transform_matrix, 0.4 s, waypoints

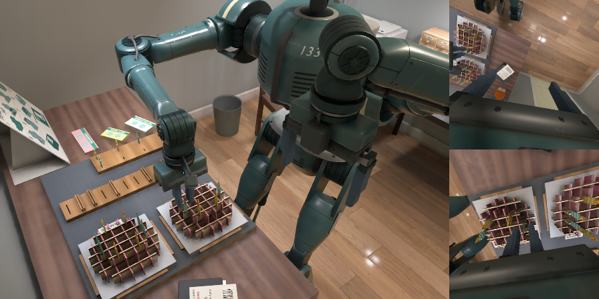R 442 -15 129, 0 2 -100, 99 -15 0, 19. L 395 284 382, 0 0 -100, 0 100 0, 110. Base. Camera 778 477 771, -53 -56 -64, -73 69 0
right matrix: 0.151 0.989 0.000 0.442 0.988 -0.151 0.022 -0.015 0.022 -0.003 -1.000 0.129; gripper: 0.019
left matrix: -1.000 -0.001 0.000 0.395 -0.001 1.000 -0.001 0.284 0.000 -0.001 -1.000 0.382; gripper: 0.110
base: 0.000 0.000 0.000

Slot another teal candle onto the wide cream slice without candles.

right matrix: 0.151 0.989 0.001 0.441 0.988 -0.151 0.021 -0.016 0.021 -0.003 -1.000 0.148
